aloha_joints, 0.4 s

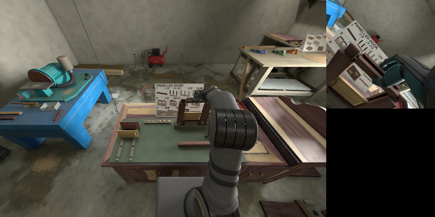R joints -12 19 -26 101 53 20 -55, 594 -62 312, 21 -1 -98, 98 2 21, 19, tips 13 25 105, 19 56 104, 3 56 103. Torso joints 582. Base. Head 0 45. Camera 21 159 806, 71 0 -71, 0 -100 0
[-0.202, 0.326, -0.455, 1.770, 0.923, 0.343, -0.967, 0.24, 0.013, 0.025, 0.105, 0.019, 0.056, 0.104, 0.003, 0.056, 0.103, 0.582, 0.000, 0.000, 0.000, 0.001, 0.786]

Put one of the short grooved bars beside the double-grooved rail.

[-0.146, 0.339, -0.404, 1.779, 1.009, 0.348, -1.038, 0.05, 0.013, 0.040, 0.101, 0.019, 0.050, 0.103, 0.003, 0.050, 0.101, 0.582, 0.000, 0.000, 0.000, 0.001, 0.786]
